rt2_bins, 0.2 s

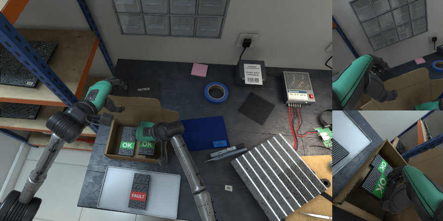R 607 -46 61, 20 0 -98, 1 100 0, 58, tips 15 12 124, 21 84 125, 4 85 125, -13 84 122, -28 80 109. L 664 18 298, 34 -33 -88, -94 -7 -34, 55, tips 15 -11 125, 21 -82 126, 4 -81 126, -13 -81 122, -27 -78 109. Base. Camera 350 -191 862, 44 10 -89, 11 -99 -5

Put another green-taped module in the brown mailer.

0 128 128 110 128 128 128 141 128 128 128 128 128 128 128 128 128 128 128 128 128 128 128 131 125 121 128 128 128 159 128 123 128 128 135 128 128 132 128 128 131 128 128 128 128 128 128 128
